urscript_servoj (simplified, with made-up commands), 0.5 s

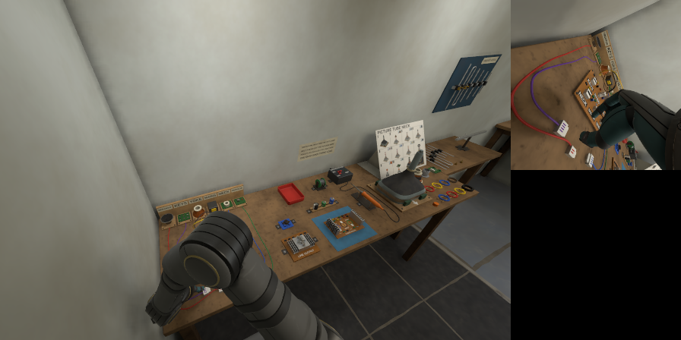R joints -34 37 15 121 97 -56 -65, 396 165 833, 2 -43 -90, 99 -12 8, 18, tips 13 18 104, 13 61 106, 5 36 63. Torso joints 556. Base. Camera 20 126 1544, 74 -31 -59, -39 -92 0
servoj([-0.5849, 0.6371, 0.2561, 2.1111, 1.6909, -0.9746, -1.1357])
rq_move(198)
set_thumb([0.013, 0.018, 0.104])
set_index([0.013, 0.061, 0.106])
set_middle([0.005, 0.036, 0.063])
set_torso([0.556])
set_base([0.000, 0.000, 0.0000])

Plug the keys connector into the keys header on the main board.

servoj([-0.6173, 0.7391, 0.2587, 2.0759, 1.5937, -0.9321, -1.2168])
set_thumb([0.013, 0.017, 0.104])
set_index([0.013, 0.061, 0.105])
set_base([0.000, 0.000, -0.0004])
